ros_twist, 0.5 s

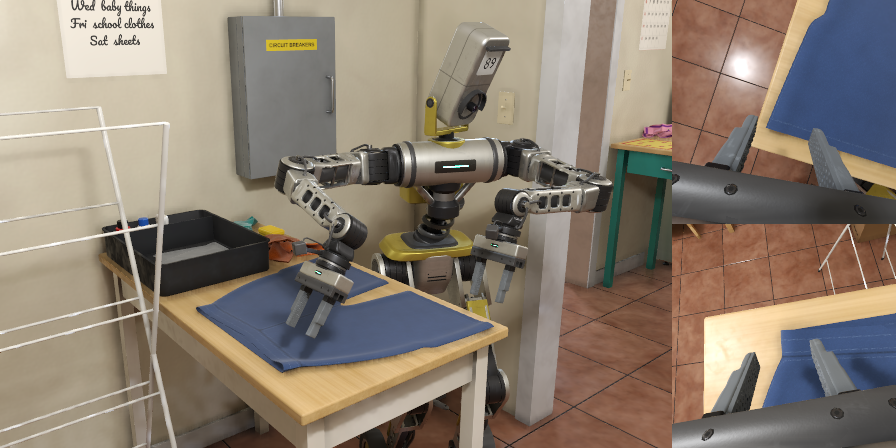R 563 -501 87, 27 -52 -81, -88 -47 1, 55. L 489 -73 82, 19 -32 -93, -86 -51 0, 55. Base. Camera 1703 -678 631, -94 20 -28, 22 98 -1

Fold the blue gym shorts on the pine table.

right_twist: {linear: {x: 0.001, y: -0.006, z: -0.001}, angular: {x: 0.01, y: 0.00, z: -0.02}}
right_gripper: {position: 0.055}
left_twist: {linear: {x: 0.001, y: -0.007, z: -0.002}, angular: {x: 0.01, y: -0.01, z: -0.02}}
left_gripper: {position: 0.055}
cmd_vel: {linear: {x: 0.000, y: 0.000}, angular: {z: 0.000}}
